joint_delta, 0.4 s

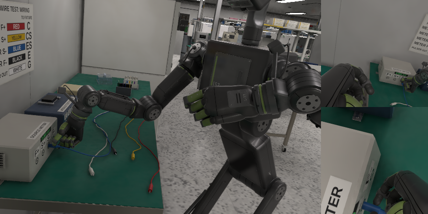R joints 36 10 -11 76 5 -89 146, 634 -245 43, 72 31 -62, -36 -60 -72, 3, tips 17 34 106, 18 60 108, 7 45 63, -10 43 56, -22 42 51. L joints 25 70 -8 119 -70 54 -144, 420 204 334, -11 -81 -58, -98 19 -8, 14, tips 17 -27 107, 18 -67 108, 6 -44 74, -10 -40 66, -21 -39 60. Torso joints 440. Base. Camera 831 623 512, -56 -77 -31, -83 55 13

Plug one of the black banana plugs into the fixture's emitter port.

R486506505538503476499508t501495501i499506500m500499510r500498506l501498507 L499500501500501500499501t500500500i500500500m500500500r500500500l500500500 B500500500
